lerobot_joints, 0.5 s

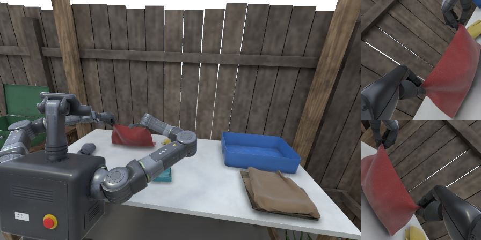R joints 118 44 -94 102 49 -48 44, 668 -129 177, 52 0 -85, 75 47 46, 0, tips 15 42 125, 22 51 126, 5 50 126, -12 47 121, -28 49 109. L joints 111 44 -84 103 48 -52 40, 665 130 176, 52 0 -85, -75 47 -46, 0, tips 13 -42 126, 17 -55 126, 2 -53 127, -13 -47 121, -27 -48 110. Torso joints 145. Base. Camera -361 -491 641, 93 12 -35, 14 -99 4
{"right_j1.pos": 117.9, "right_j2.pos": 44.3, "right_j3.pos": -93.9, "right_j4.pos": 102.2, "right_j5.pos": 49.2, "right_j6.pos": -47.6, "right_j7.pos": 44.3, "right_grip.pos": 0, "right_thumb_x.pos": 14.5, "right_thumb_y.pos": 41.5, "right_thumb_z.pos": 124.5, "right_index_x.pos": 21.7, "right_index_y.pos": 51.5, "right_index_z.pos": 126.0, "right_middle_x.pos": 4.8, "right_middle_y.pos": 49.9, "right_middle_z.pos": 125.7, "right_ring_x.pos": -12.2, "right_ring_y.pos": 47.0, "right_ring_z.pos": 121.4, "right_little_x.pos": -27.6, "right_little_y.pos": 48.7, "right_little_z.pos": 108.7, "left_j1.pos": 110.8, "left_j2.pos": 44.4, "left_j3.pos": -84.4, "left_j4.pos": 102.9, "left_j5.pos": 48.1, "left_j6.pos": -52.4, "left_j7.pos": 39.9, "left_grip.pos": 0, "left_thumb_x.pos": 13.3, "left_thumb_y.pos": -41.7, "left_thumb_z.pos": 125.7, "left_index_x.pos": 16.5, "left_index_y.pos": -55.3, "left_index_z.pos": 126.4, "left_middle_x.pos": 1.7, "left_middle_y.pos": -52.8, "left_middle_z.pos": 127.3, "left_ring_x.pos": -12.7, "left_ring_y.pos": -47.2, "left_ring_z.pos": 121.4, "left_little_x.pos": -27.3, "left_little_y.pos": -48.4, "left_little_z.pos": 109.6, "t1.pos": 144.9, "forward.pos": 0.0, "left.pos": 0.0, "turn_left.pos": 0.0}

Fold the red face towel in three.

{"right_j1.pos": 117.1, "right_j2.pos": 47.8, "right_j3.pos": -95.7, "right_j4.pos": 111.1, "right_j5.pos": 50.0, "right_j6.pos": -51.6, "right_j7.pos": 48.3, "right_grip.pos": 0, "right_thumb_x.pos": 20.4, "right_thumb_y.pos": 78.3, "right_thumb_z.pos": 103.5, "right_index_x.pos": 18.9, "right_index_y.pos": 28.5, "right_index_z.pos": 115.0, "right_middle_x.pos": 5.0, "right_middle_y.pos": 39.4, "right_middle_z.pos": 119.9, "right_ring_x.pos": -12.2, "right_ring_y.pos": 46.9, "right_ring_z.pos": 121.4, "right_little_x.pos": -27.5, "right_little_y.pos": 48.7, "right_little_z.pos": 108.7, "left_j1.pos": 108.2, "left_j2.pos": 48.2, "left_j3.pos": -84.7, "left_j4.pos": 111.9, "left_j5.pos": 48.2, "left_j6.pos": -56.8, "left_j7.pos": 44.2, "left_grip.pos": 0, "left_thumb_x.pos": 18.5, "left_thumb_y.pos": -76.8, "left_thumb_z.pos": 109.5, "left_index_x.pos": 19.9, "left_index_y.pos": -35.3, "left_index_z.pos": 118.3, "left_middle_x.pos": 4.5, "left_middle_y.pos": -40.7, "left_middle_z.pos": 120.6, "left_ring_x.pos": -12.7, "left_ring_y.pos": -47.9, "left_ring_z.pos": 121.4, "left_little_x.pos": -27.2, "left_little_y.pos": -48.4, "left_little_z.pos": 109.6, "t1.pos": 145.0, "forward.pos": 0.0, "left.pos": 0.0, "turn_left.pos": 0.0}
